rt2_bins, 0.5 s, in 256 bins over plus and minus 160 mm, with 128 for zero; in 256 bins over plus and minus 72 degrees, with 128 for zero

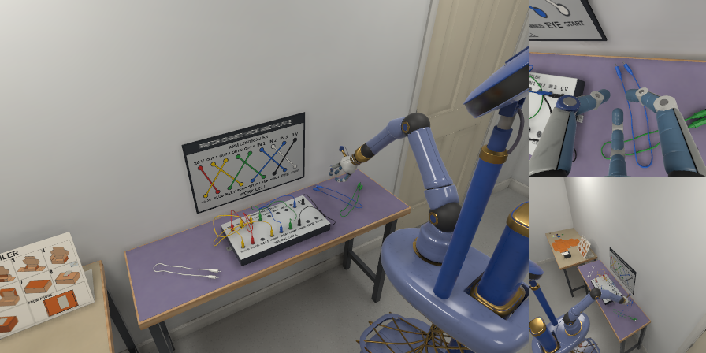R 672 -89 144, 60 20 -78, -38 -78 -50, 27, tips 0 -21 147, 19 11 147, -19 11 147. Base. Camera -338 996 1157, 69 -45 -57, -58 -82 -6

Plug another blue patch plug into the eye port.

0 152 134 92 166 136 90 206 128 128 128 128 128 128 128 128 128 128 128 128
